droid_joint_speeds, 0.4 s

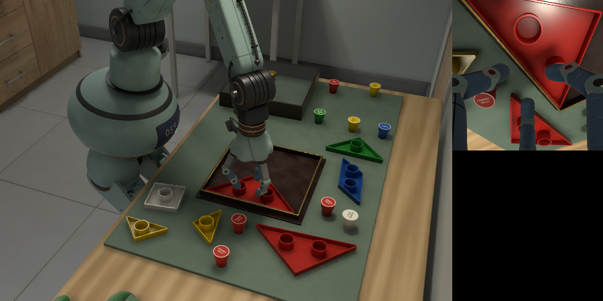R joints 32 28 106 9 37 -62, 392 -261 83, 2 -1 -100, 92 40 1, 46, tips 0 -31 146, 26 16 146, -27 16 147. Torso joints 239. Base. Camera 675 -1141 857, -29 75 -59, 93 37 0

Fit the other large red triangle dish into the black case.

[0.05, 0.56, -1.09, -0.06, 0.57, 0.59, 0.67, 0.000, 0.000, 0.000, 0.000, 0.000, 0.000, 0.000, 0.000, 0.000, 0.000, 0.000, 0.000, 0.000]
